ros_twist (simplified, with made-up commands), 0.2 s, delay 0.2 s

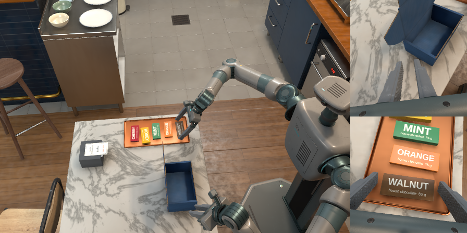R 589 -403 23, 53 -6 -85, -11 -99 0, 128. L 667 170 204, 35 -53 -77, -83 -55 0, 24. Base. Camera 870 715 1439, -15 -64 -75, -97 23 -1

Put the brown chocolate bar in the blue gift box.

right_twist: {linear: {x: 0.000, y: 0.000, z: 0.000}, angular: {x: 0.00, y: 0.00, z: 0.00}}
right_gripper: {position: 0.106}
left_twist: {linear: {x: 0.000, y: 0.000, z: 0.000}, angular: {x: 0.00, y: 0.00, z: 0.00}}
left_gripper: {position: 0.024}
cmd_vel: {linear: {x: 0.000, y: 0.000}, angular: {z: 0.00}}
